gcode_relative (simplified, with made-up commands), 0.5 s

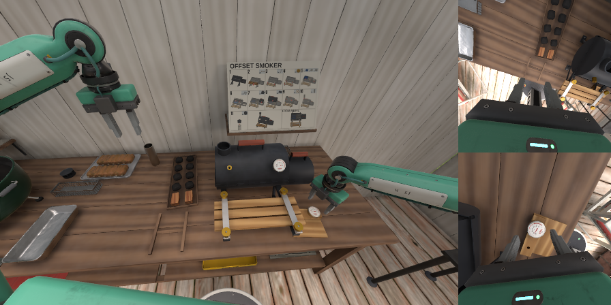R 513 -327 97, -1 -1 -100, -82 -57 1, 66. L 477 336 433, -1 0 -100, 34 -94 0, 42. Base. Head 6 41. Camera 139 9 675, 75 8 -66, 10 -99 0

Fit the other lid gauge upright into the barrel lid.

T1 G91 G1 X-5.6 Y-0.2 Z-36.3 A0.6 B-0.7 C0.0 S65.7
